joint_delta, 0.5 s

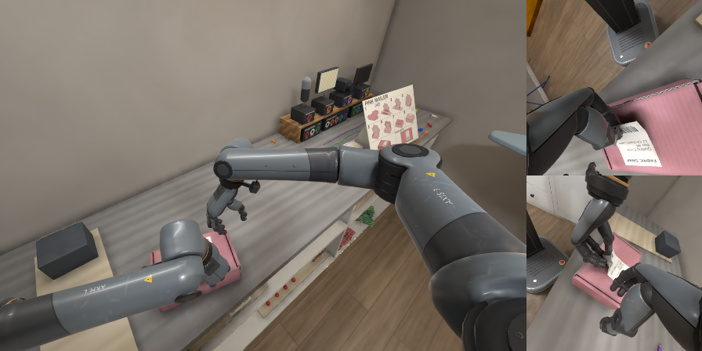R joints 71 45 -74 93 97 -68 -38, 552 -57 941, -2 -30 -95, -12 95 -29, 51, tips 17 13 123, 27 81 125, 6 81 125, -16 81 121. L joints 51 48 -76 125 47 -71 -66, 471 31 903, 71 8 -70, 58 49 65, 0, tips 17 -38 123, 24 -48 124, 6 -47 123, -13 -48 121. Torso joints 711. Base. Camera 131 -25 1475, 73 -22 -65, -29 -96 0

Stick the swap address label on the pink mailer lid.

R509403478456461522561500t500500500i500500500m500500500r500500500 L500505501500504504491501t503488496i499507497m500504498r500500500 B500500500
